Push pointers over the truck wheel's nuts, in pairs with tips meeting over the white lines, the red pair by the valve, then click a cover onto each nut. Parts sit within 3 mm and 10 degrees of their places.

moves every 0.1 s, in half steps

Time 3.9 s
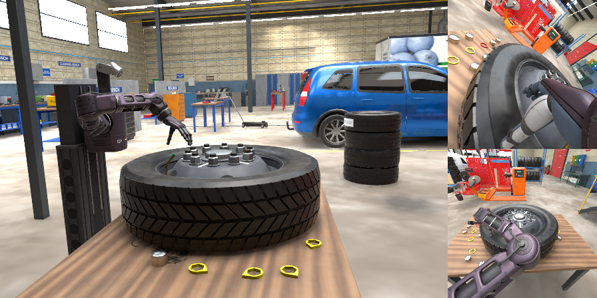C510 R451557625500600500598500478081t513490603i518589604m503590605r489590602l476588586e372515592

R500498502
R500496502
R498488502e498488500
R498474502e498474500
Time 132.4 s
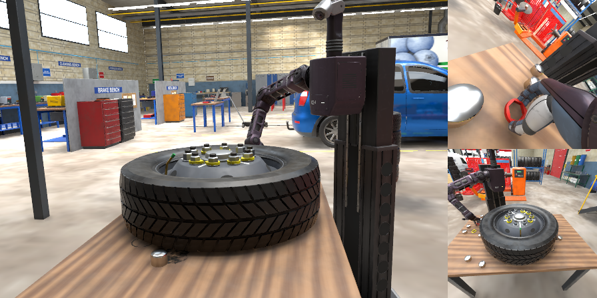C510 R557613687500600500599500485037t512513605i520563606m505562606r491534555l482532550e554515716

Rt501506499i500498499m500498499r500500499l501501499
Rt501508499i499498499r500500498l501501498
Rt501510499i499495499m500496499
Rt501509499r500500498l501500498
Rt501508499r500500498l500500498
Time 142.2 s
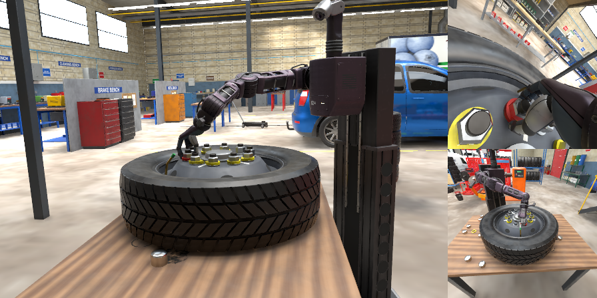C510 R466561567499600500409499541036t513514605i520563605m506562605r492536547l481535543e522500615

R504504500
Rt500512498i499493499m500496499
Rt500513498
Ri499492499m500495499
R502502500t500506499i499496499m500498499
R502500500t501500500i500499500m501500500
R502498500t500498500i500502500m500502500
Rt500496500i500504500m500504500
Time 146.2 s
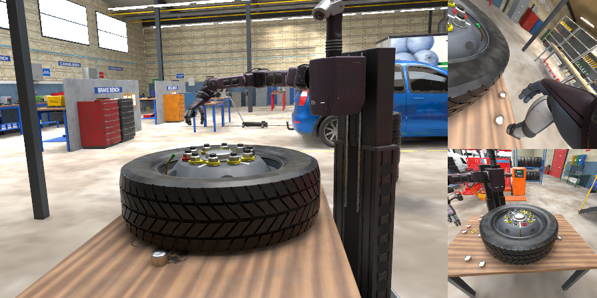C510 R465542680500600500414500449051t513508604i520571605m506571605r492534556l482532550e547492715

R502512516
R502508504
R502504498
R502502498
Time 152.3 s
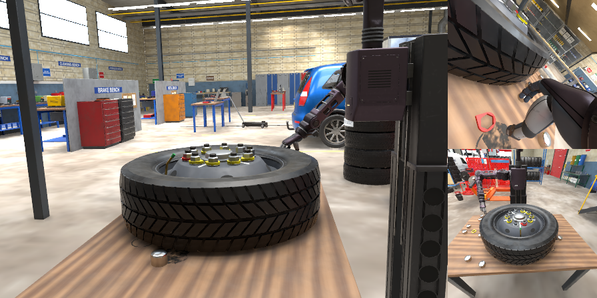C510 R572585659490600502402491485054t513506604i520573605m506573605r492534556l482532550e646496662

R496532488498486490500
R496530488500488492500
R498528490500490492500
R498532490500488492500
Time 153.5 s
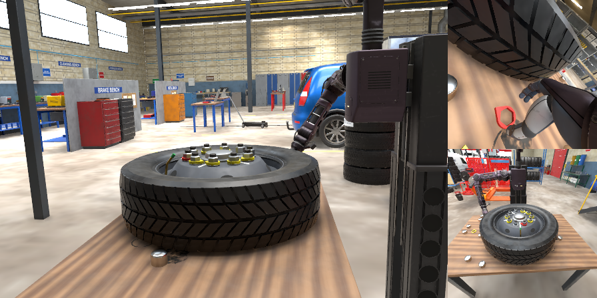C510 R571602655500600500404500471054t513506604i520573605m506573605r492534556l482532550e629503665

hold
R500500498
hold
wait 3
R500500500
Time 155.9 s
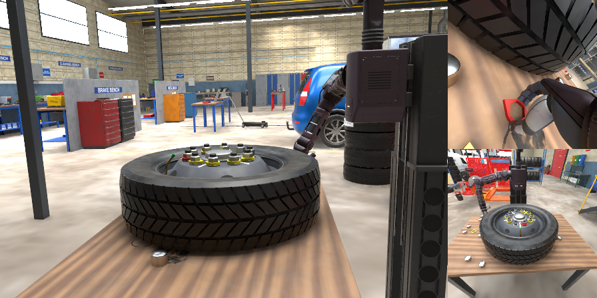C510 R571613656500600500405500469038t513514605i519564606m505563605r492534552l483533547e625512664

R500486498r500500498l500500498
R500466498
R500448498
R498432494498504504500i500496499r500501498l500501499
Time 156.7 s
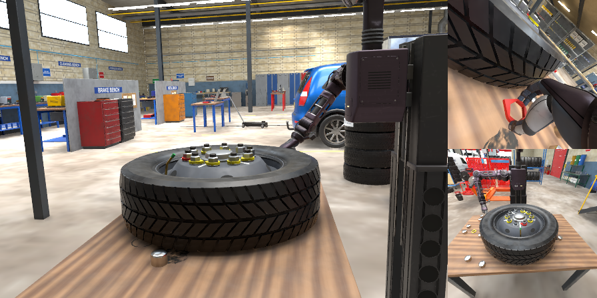C510 R568587654492600499403492478037t512514605i520563605m505563605r492535549l482534544e635496665

R484412484496520518500
R482414482496520518500
R482414482498520516500
R474414480498520514500
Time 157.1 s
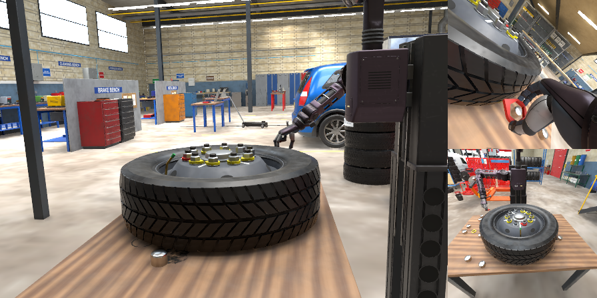C510 R565570651481598499402481492037t512514605i520563605m505563605r492535549l482534544e648493661

R470416476498522512500
R460420472496520510500
R452426466496518506500
R442436461494516500500
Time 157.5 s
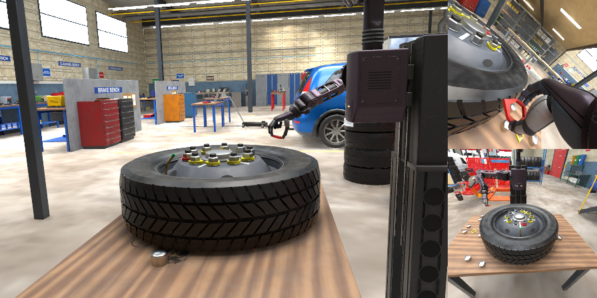C510 R556554646475597500403475507037t512514605i520563605m505563605r492535549l482534544e651494660

R434448457492512494500
R426462451490508488500
R421474449490504484500
R419482447490502484500
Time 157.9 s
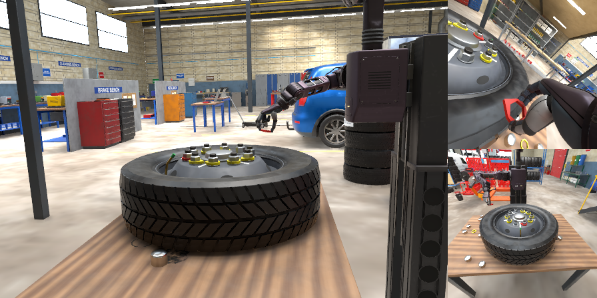C510 R544547637482598495402483513037t512514605i520563605m505563605r492535549l482534544e634496665

R419488445492502486500
R419490443494502488500
R421492443496502490500
R421494443498500492500e390496483
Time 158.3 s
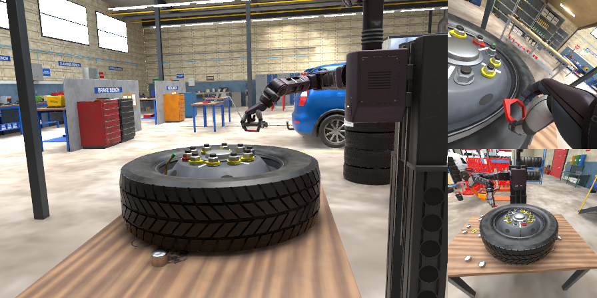C510 R526545625492599490401494515037t512514605i520563605m505563605r492535549l482534544e610497665

R423494443500500494500
R423494443502500494500
R423496443502500496500
R423496441504500498500
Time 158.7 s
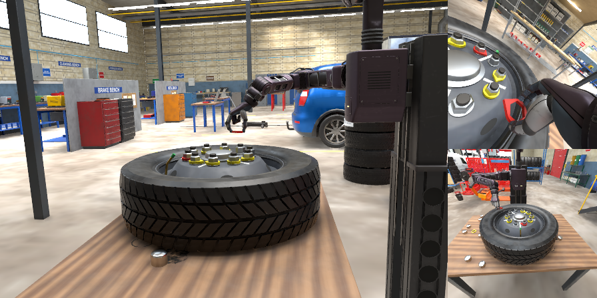C510 R510544613497599490401498515037t512514605i520563605m505563605r492535549l482534544e589496659

R425498441504500498500
R425498441506500498500
R425498443506500500500e419492441
R425498441506500500500
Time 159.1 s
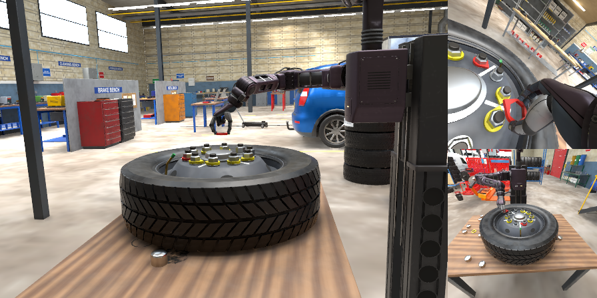C510 R495544602499600494401499515037t512514605i520563605m505563605r492535549l482534544e571496648

R425500441506500500500
R427502441506500500500
R425504441506502500500
R431508447506502502500
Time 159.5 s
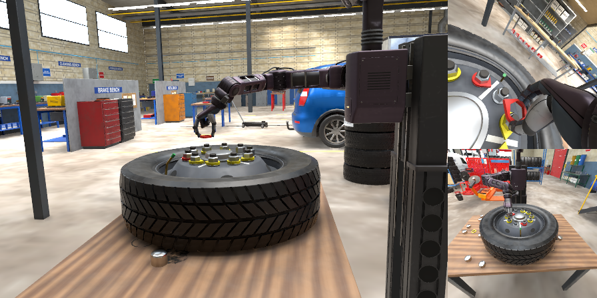C510 R479545590500600498401500515037t512514605i520563605m505563605r492535549l482534544e557496632

R442510455506500502500
R458514466
R474514478
R488514488
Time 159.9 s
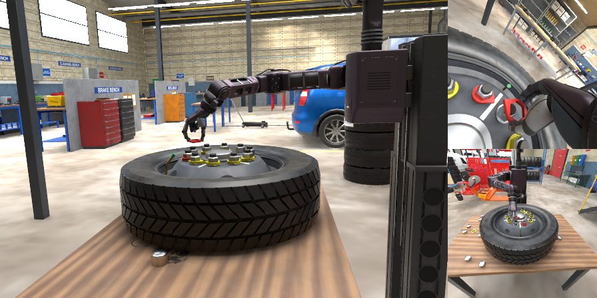C510 R471548584500600500401500515037t512514605i520563605m505563605r492535549l482534544e551498620

R496512496
R500508498
hold
hold
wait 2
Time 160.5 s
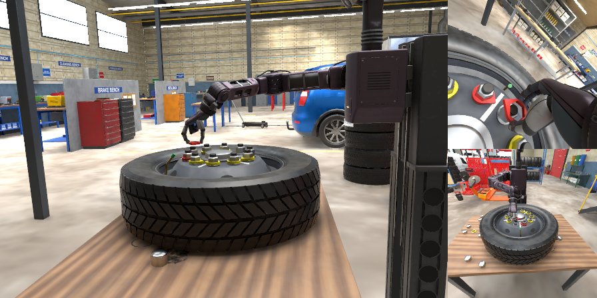C510 R471549584499600500401499515037t512514605i520563605m505563605r492535549l482534544e550499619

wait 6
R502498498500500498500
hold
Rt502513498i500495500m500494499r499501499l500500499
R498498498t502514497i500494499l500501499
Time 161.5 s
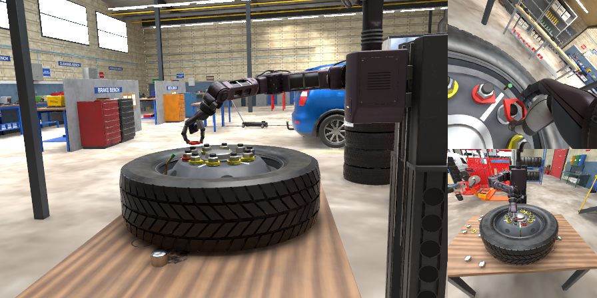C510 R471549584500600500401500515037t513514605i520563605m505563605r492535548l482534544e550499619

R494504498502502500500i499493499m500493498
R492512498r500501499
R494518498t500513498
R498518498
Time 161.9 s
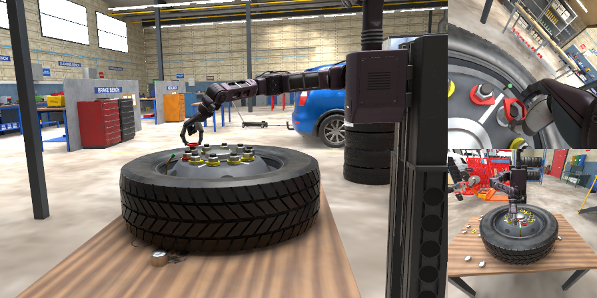C510 R469551584500600500401500516037t513514604i520563605m506563605r491536547l482535543e550500617

R502518498
R502518498500500502500
R502520498
R502522498e498506496
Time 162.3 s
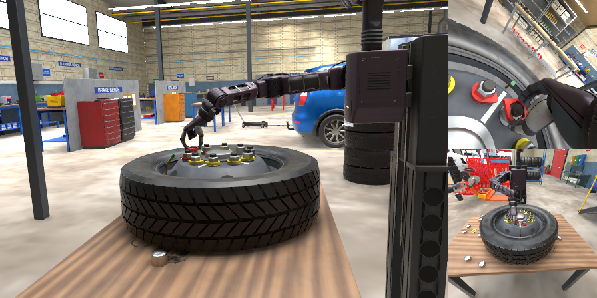C510 R469555584500600500401500516037t513514604i520563605m506563605r491536547l482535543e550503616

R502522498
R502520498
R502518498
R502514498
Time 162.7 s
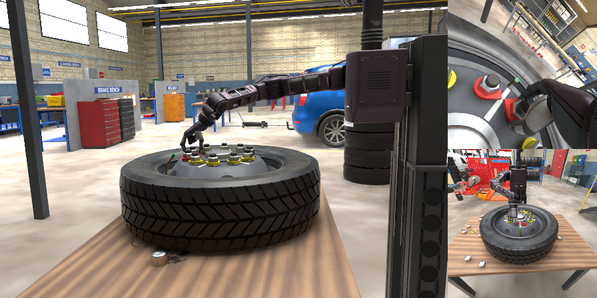C510 R469560584500600500401500516037t513514604i520563605m506563605r491536547l482535543e550504616

R502510498
hold
hold
R502500498t500508499i500496499m500496499
R502498498t500501500i500499500m500499500
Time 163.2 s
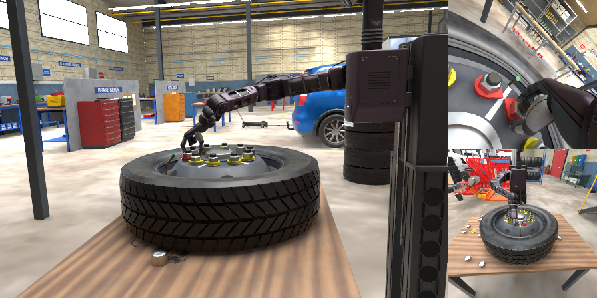C510 R469561584499600500401499516037t513514604i520563605m506563605r491536547l482535543e550505615

Rt500498500i500502500m500502500
Rt500496500i500504500m500504500
Rt500494500i500507500m500507500r500500501l500500501
R502498498r500498503l500499503
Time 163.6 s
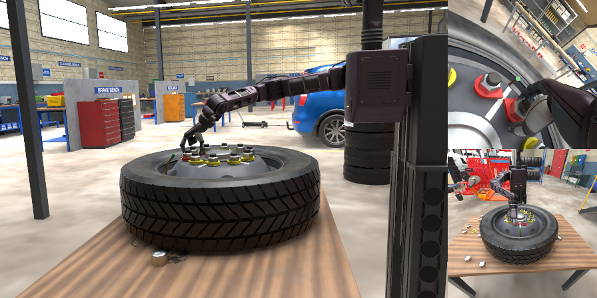C510 R469561584500600500401500516045t513510605i520568605m506567605r491536547l482535543e550505616

Rt500498500r500498506l501498504
Ri500501500r500499504l500499503
Rr500500503
R502490498r500500502l500500501
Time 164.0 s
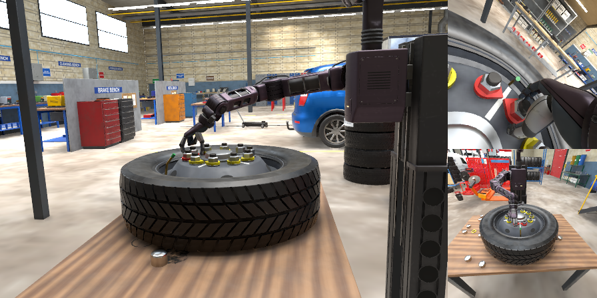C510 R469561584500600500401500516051t513508605i520571605m506571605r492535553l482534547e550505616

R502476498l500500501
R506458502r500500502l500500501
R514442510500502500500l500500501
R536442526
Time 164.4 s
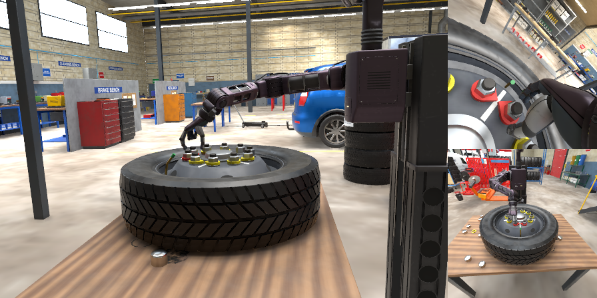C510 R470554585499600500401499516051t513508605i520571605m506571605r492534555l481534548e550501618

R564456547500502500500r500499501
R587474565500504502500t500498500i500502500m500502500l501500501e557474599
R593486573500504502500
R595494573500504500500
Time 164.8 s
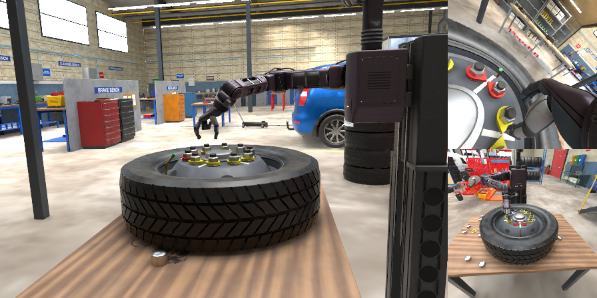C510 R485547597498600500402498518053t513507605i520572605m506572605r492533556l482534549e561496637

R595498571500504500500l500499501
R595500571500506500500
R597502573500508500500
R597504571500508498500
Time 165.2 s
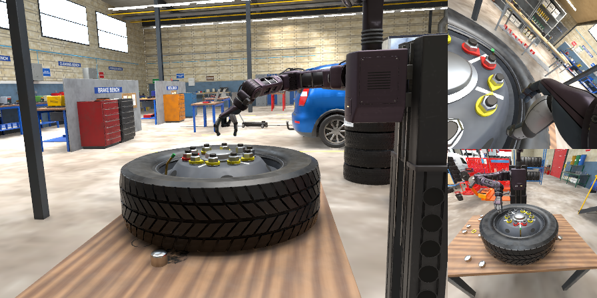C510 R504547612496600500403496522054t513506605i520573605m506573605r492533556l482533550e578497653

R597506569500510498500
R597510569500512498500
R599512569500512498500
R597514567500514496500
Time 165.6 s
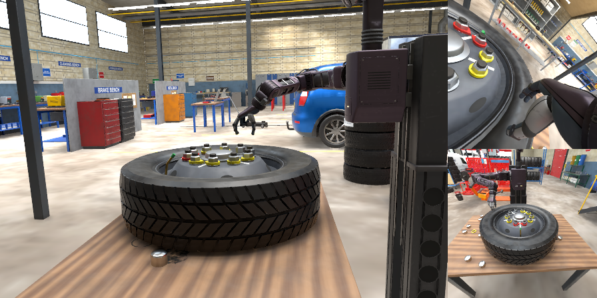C510 R523549627496600500405497530054t513506605i520573605m506573605r492533556l482533550e599497663

R599516567500516496500
R599520565500516496500
R597524561500516496500
R597532557500518496500
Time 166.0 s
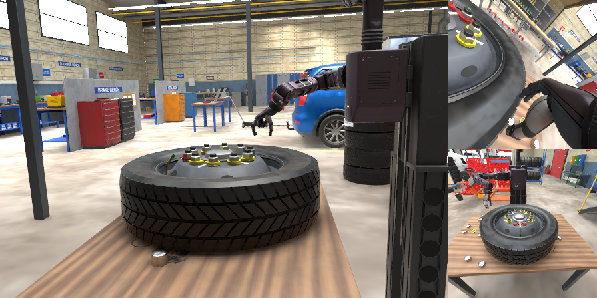C510 R543553640498600500408498540054t513506605i520573605m506573605r492533556l482533550e622497666

R597540551500516498500
R596548543500516498500
R596554537498514498500
R594562531498514498500
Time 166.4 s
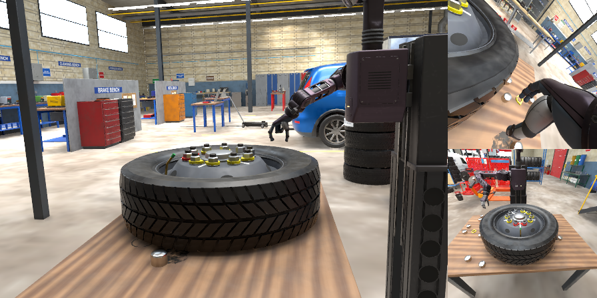C510 R562562650499600500413500550054t513506605i520573605m506573605r492533556l482533550e642495663

R592570527500512498500
R588576521500512498500
R584578517500510500500
R580584513500510500500
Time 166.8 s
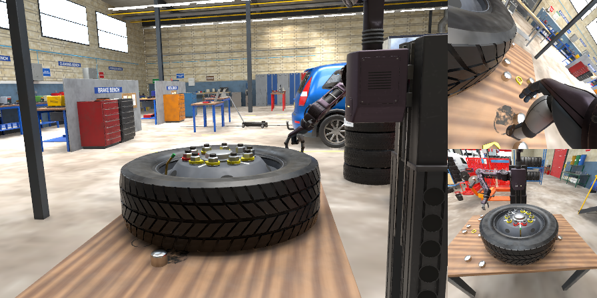C510 R581577655500600499418500557054t513506605i520573605m506573605r492533556l482533550e652493660

R576590511500510500500
R562586509500508498500
R544576508e464522512
R526562504502502500500e444516521
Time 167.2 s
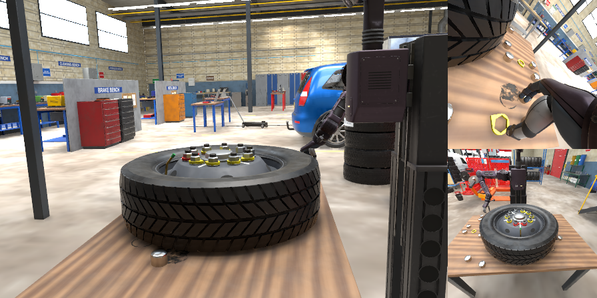C510 R594594657500600499421500561054t513506605i520573605m506573605r492533556l482533550e650497661

R512548500502502500500e440516519
R504532500e452512514
R500518500e464506510
R500508498
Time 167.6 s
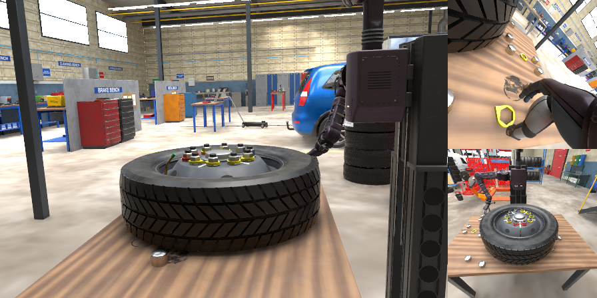C510 R596602658500600500421500562054t513506605i520573605m506573605r492533556l482533550e640499664

hold
R498500498
hold
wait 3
R498500498
